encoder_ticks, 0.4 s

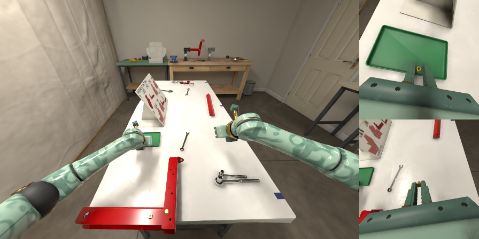R joints 74 46 -69 109 62 -79 -107, 618 -190 149, 70 14 -70, 21 -98 1, 11. L joints 59 29 -59 83 46 -77 -106, 669 198 24, 64 2 -76, 5 -100 1, 19. Torso joints 281. Base. Head 0 35. Camera 178 0 533, 82 0 -57, 0 -100 0
2893,2574,1263,3286,2753,1149,834,11,2722,2380,1380,2991,2575,1169,836,19,281,0,0,2048,2049,2447

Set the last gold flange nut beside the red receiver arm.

2893,2574,1263,3286,2753,1149,834,0,2719,2378,1378,2985,2569,1177,835,19,281,0,0,2048,2049,2447
